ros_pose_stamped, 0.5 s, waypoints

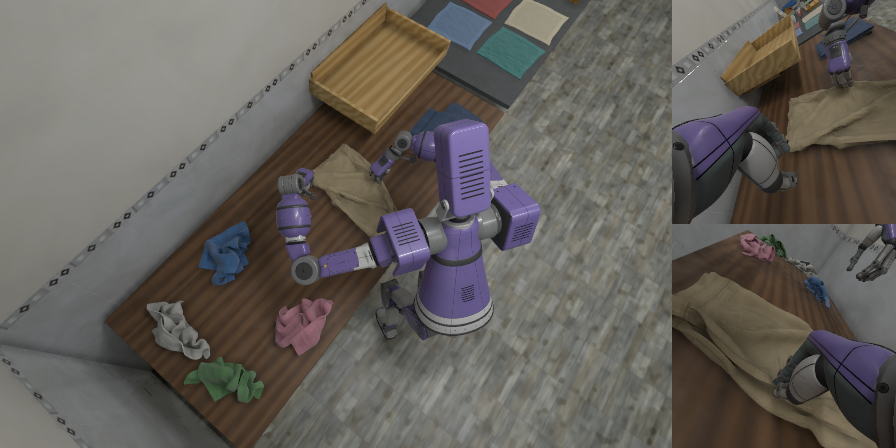R 491 69 37, -2 2 -100, -27 96 2, 0, tips 17 39 125, 22 50 126, 8 48 126, -12 47 122. L 446 402 202, 0 0 -100, -82 57 0, 30, tips 15 -24 124, 21 -69 125, 4 -69 125, -12 -70 122. Base. Camera -313 544 1583, 39 -14 -91, -29 -96 2
right_pose: {position: {x: 0.4908, y: 0.0694, z: 0.0366}, orientation: {x: 0.136, y: -0.991, z: -0.011, w: 0.007}}
right_gripper: {position: 0.0000}
right_thumb: {thumb_x: 0.0165, thumb_y: 0.0393, thumb_z: 0.1248}
right_index: {index_x: 0.0216, index_y: 0.0499, index_z: 0.1255}
right_middle: {middle_x: 0.0078, middle_y: 0.0485, middle_z: 0.1260}
right_ring: {ring_x: -0.0123, ring_y: 0.0466, ring_z: 0.1217}
left_pose: {position: {x: 0.4456, y: 0.4022, z: 0.2023}, orientation: {x: -0.464, y: 0.886, z: 0.000, w: 0.001}}
left_gripper: {position: 0.0300}
left_thumb: {thumb_x: 0.0148, thumb_y: -0.0242, thumb_z: 0.1243}
left_index: {index_x: 0.0209, index_y: -0.0692, index_z: 0.1254}
left_middle: {middle_x: 0.0040, middle_y: -0.0692, middle_z: 0.1251}
left_ring: {ring_x: -0.0123, ring_y: -0.0702, ring_z: 0.1215}
base: {forward: 0.0000, left: 0.0000, turn_left: 0.000}

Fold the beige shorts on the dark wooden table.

right_pose: {position: {x: 0.4993, y: 0.0490, z: 0.0303}, orientation: {x: 0.131, y: -0.986, z: -0.087, w: 0.048}}
right_thumb: {thumb_x: 0.0187, thumb_y: 0.0725, thumb_z: 0.1087}
right_index: {index_x: 0.0192, index_y: 0.0304, index_z: 0.1164}
right_middle: {middle_x: 0.0053, middle_y: 0.0381, middle_z: 0.1207}
right_ring: {ring_x: -0.0123, ring_y: 0.0465, ring_z: 0.1217}
left_pose: {position: {x: 0.4457, y: 0.4020, z: 0.2029}, orientation: {x: -0.464, y: 0.886, z: 0.001, w: 0.001}}
left_gripper: {position: 0.0299}
left_thumb: {thumb_x: 0.0146, thumb_y: -0.0236, thumb_z: 0.1242}
left_index: {index_x: 0.0210, index_y: -0.0696, index_z: 0.1253}
base: {forward: -0.0001, left: 0.0002, turn_left: 0.000}
